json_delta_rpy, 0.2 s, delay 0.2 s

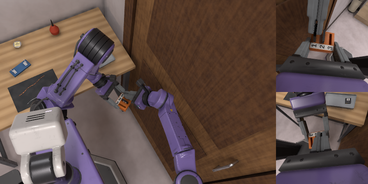R 392 245 949, -37 64 -67, 87 50 -1, 5. L 362 253 905, 39 -69 -61, -87 -50 0, 68. Camera 139 -111 2002, 26 30 -92, 86 -50 8

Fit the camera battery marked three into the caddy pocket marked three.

{"right": {"position": {"x": -4.7, "y": -2.6, "z": 12.1}, "grip": 0.00}, "left": {"grip": 0.61}}
